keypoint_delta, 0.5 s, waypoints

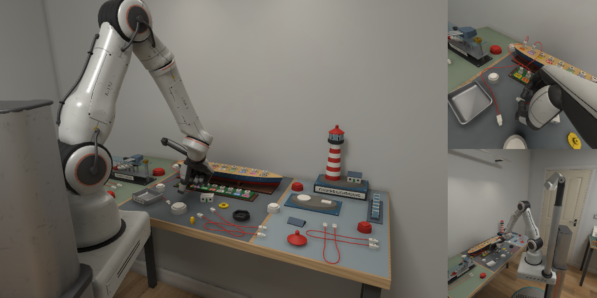R -168 506 1114, -36 93 3, 25 7 97, 0, tips 24 52 154, 26 80 156, 9 63 94, -14 59 83, -31 58 76. Base. Camera 534, -1 29 96, 100 2 0

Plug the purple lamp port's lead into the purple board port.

R503471502506502510506500510t501501498i500499499m500500501r499500500l501500500 B500500500
